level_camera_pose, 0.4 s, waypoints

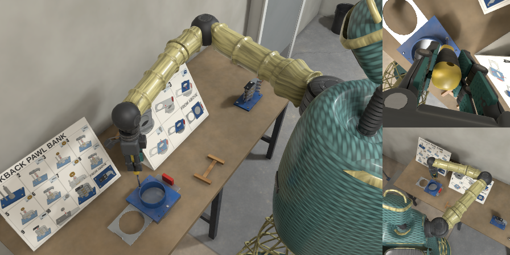R -194 943 703, 0 100 0, 0 0 100, 31. Base. Camera 2028, 0 74 68, 100 0 0
R452736426500600500500500600031 B500500500

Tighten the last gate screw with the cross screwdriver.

R451736425500600500575500567010
